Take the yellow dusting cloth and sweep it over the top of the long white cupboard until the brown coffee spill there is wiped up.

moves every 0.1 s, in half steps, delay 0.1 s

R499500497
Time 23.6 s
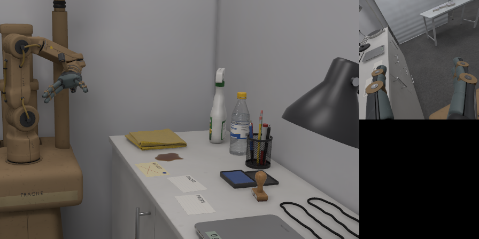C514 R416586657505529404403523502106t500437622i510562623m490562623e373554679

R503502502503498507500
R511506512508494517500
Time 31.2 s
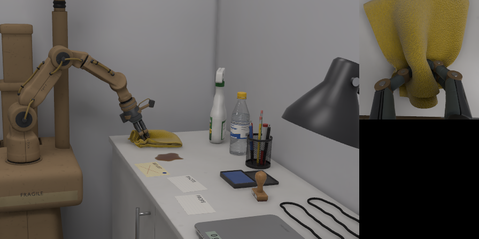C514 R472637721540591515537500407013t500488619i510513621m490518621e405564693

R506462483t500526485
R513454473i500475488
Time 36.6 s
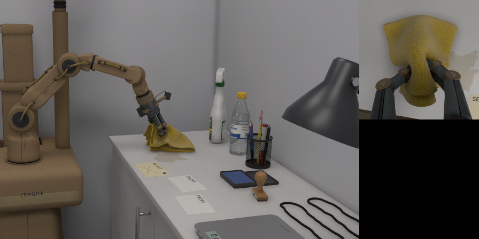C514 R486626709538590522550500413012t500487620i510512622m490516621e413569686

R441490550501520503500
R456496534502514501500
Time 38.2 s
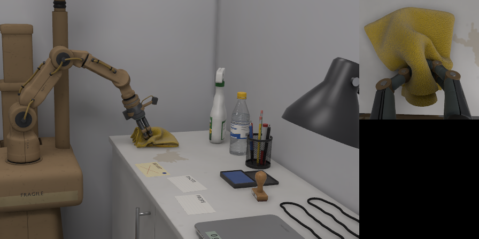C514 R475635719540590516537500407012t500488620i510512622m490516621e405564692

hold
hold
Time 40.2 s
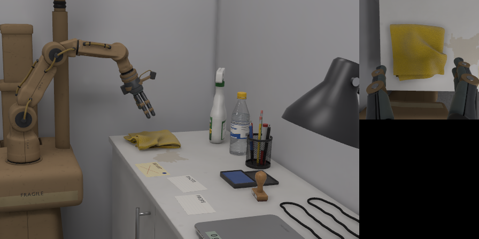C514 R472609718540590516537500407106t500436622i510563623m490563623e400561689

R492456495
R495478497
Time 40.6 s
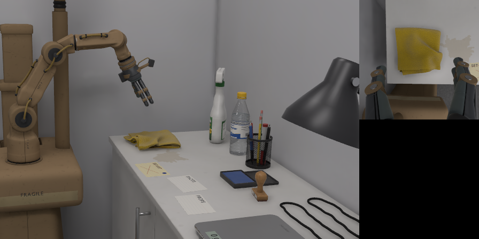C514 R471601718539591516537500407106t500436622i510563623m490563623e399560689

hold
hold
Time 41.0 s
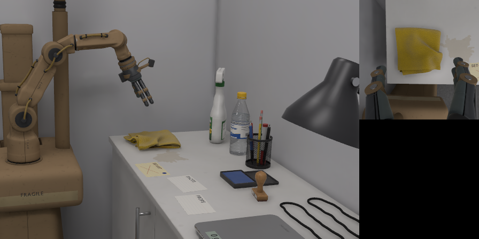C514 R471601718539591516537500407106t500436622i510563623m490563623e400560689

hold
hold
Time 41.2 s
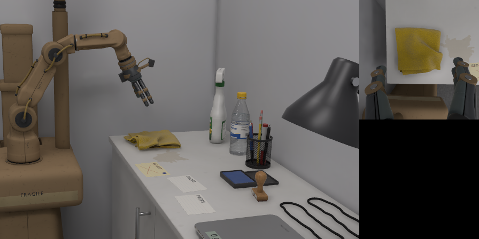C514 R471601718539591516537500407106t500436622i510563623m490563623e400560689

hold
hold
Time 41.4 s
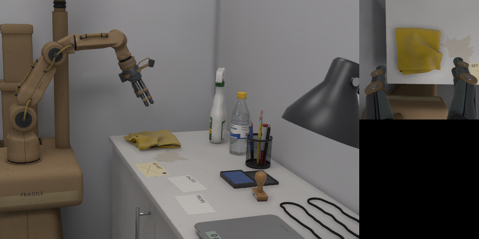C514 R471601718539591516537500407106t500436622i510563623m490563623e400560689

hold
hold
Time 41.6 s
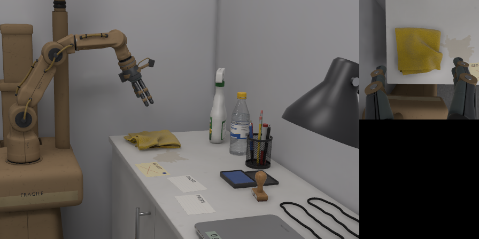C514 R471601718539591516537500407106t500436622i510563623m490563623e400560689

hold
hold
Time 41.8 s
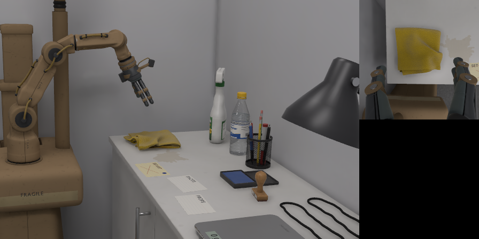C514 R471601718539591516537500407106t500436622i510563623m490563623e400560689

done
